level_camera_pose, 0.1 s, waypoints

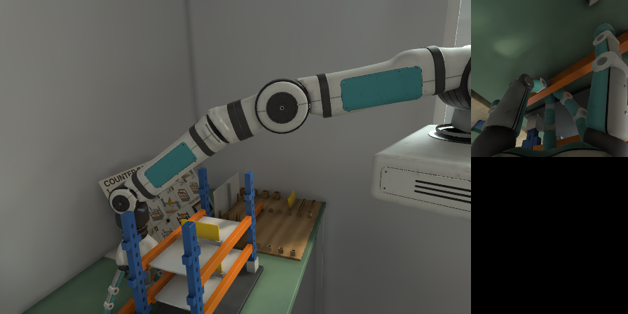R -259 513 644, 1 100 -1, 95 -1 -31, 10, tips 0 -14 146, 99 -33 140, 7 11 146, -7 11 146, -99 -32 140. Base. Camera 1368, -1 26 96, 100 5 0
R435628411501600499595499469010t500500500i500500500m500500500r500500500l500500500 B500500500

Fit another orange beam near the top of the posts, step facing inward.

R435624411500600500595500468000t500518488i494502503m493486491r507485490l504501502 B501500500
